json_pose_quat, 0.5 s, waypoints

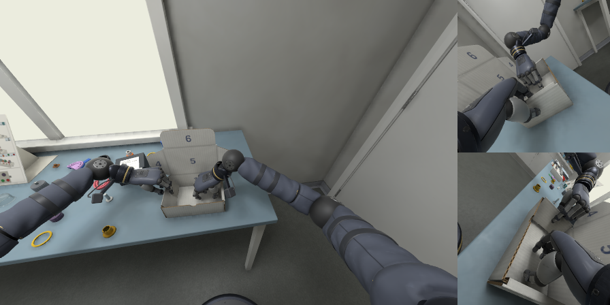R 490 44 17, 8 0 -100, 2 100 0, 28, tips 14 16 124, 14 75 125, 6 44 73, -10 40 65, -21 39 58. L 500 192 56, 2 -37 -93, -4 93 -37, 3, tips 14 -38 125, 17 -64 127, 6 -47 67, -10 -41 60, -21 -40 55. Base. Camera 129 -9 551, 76 -8 -65, -10 -99 0
{"right": {"position": [0.490, 0.044, 0.017], "rotation": [0.041, 0.012, 0.999, -0.001], "gripper": 0.028, "thumb": [0.014, 0.016, 0.124], "index": [0.014, 0.075, 0.125], "middle": [0.006, 0.044, 0.073], "ring": [-0.010, 0.040, 0.065], "little": [-0.021, 0.039, 0.058]}, "left": {"position": [0.500, 0.192, 0.056], "rotation": [0.008, -0.020, 0.982, -0.189], "gripper": 0.003, "thumb": [0.014, -0.038, 0.125], "index": [0.017, -0.064, 0.127], "middle": [0.006, -0.047, 0.067], "ring": [-0.010, -0.041, 0.060], "little": [-0.021, -0.040, 0.055]}, "base": [0.000, 0.000, 0.000]}

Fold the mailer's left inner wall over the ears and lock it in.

{"right": {"position": [0.491, 0.041, 0.003], "rotation": [0.034, 0.012, 0.999, -0.013], "gripper": 0.030, "thumb": [0.015, 0.016, 0.124], "index": [0.015, 0.077, 0.125], "ring": [-0.010, 0.041, 0.064]}, "left": {"position": [0.502, 0.191, 0.047], "rotation": [0.003, -0.021, 0.981, -0.191], "gripper": 0.000, "thumb": [0.016, -0.069, 0.111], "index": [0.020, -0.033, 0.113], "middle": [0.006, -0.047, 0.066], "ring": [-0.010, -0.042, 0.057], "little": [-0.021, -0.042, 0.051]}}
